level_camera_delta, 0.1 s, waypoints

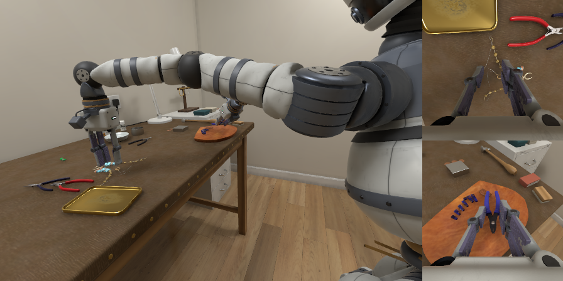R 36 195 896, -34 56 75, 88 -9 46, 28. L -309 203 518, -1 100 2, -98 -1 20, 36. Camera 260, -2 30 95, 100 6 0

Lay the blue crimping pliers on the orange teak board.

R500500500500500500472 L488508490508468498500
